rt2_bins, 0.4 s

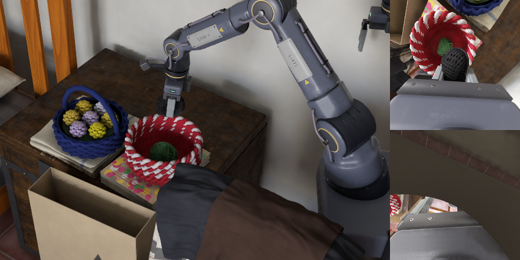R 441 66 1012, 0 0 -100, 0 -100 0, 110. L 296 649 845, 1 8 -100, 100 -1 1, 41. Camera -1143 495 2038, 75 4 -66, 9 -99 4

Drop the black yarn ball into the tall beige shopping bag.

0 128 128 128 128 128 128 0 62 166 130 128 129 185 160
